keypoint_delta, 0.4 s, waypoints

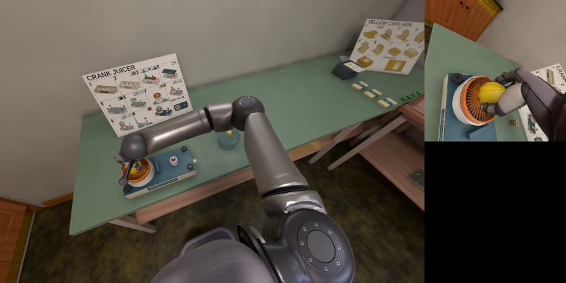R -289 504 243, 0 100 0, -92 0 39, 44, tips 12 11 104, 18 68 105, 4 69 105, -11 62 102. Base. Head -22 55. Camera 633, 0 82 57, 100 0 0

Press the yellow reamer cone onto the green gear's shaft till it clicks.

R499510502486500505514500493t501523495i499487498m500491498r500498499 E500500
